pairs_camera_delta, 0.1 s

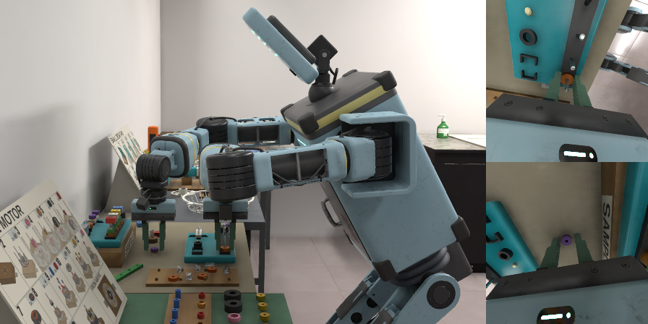R -235 220 1563, -2 99 17, -100 -1 -4, 29. L -46 212 1513, -1 99 16, 100 1 5, 23. Base. Camera 1297, 2 -99 -16

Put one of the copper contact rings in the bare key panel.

R: position x=+0 y=+6 z=+1 grip=-29 | L: position x=+0 y=+0 z=+0 rotation rx=+0.0 ry=+0.0 rz=+0.0 grip=+15 | base forward=+0 left=+0 turn_left=+0.0
